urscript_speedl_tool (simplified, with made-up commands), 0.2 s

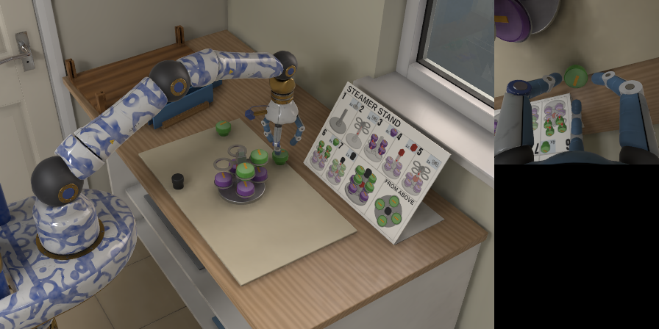R 90 1117 1475, 0 100 0, 24 0 97, 53, tips 0 -34 146, 30 18 146, -31 17 146. Camera 1192, 0 63 78, 100 0 0

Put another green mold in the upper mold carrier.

speedl(in_tool([0.000, 0.001, 0.002, 0.00, 0.00, 0.00]), a=5)
rq_move(159)
set_thumb([0.000, 0.000, 0.000])
set_index([0.000, 0.000, 0.000])
set_middle([0.000, 0.000, 0.000])
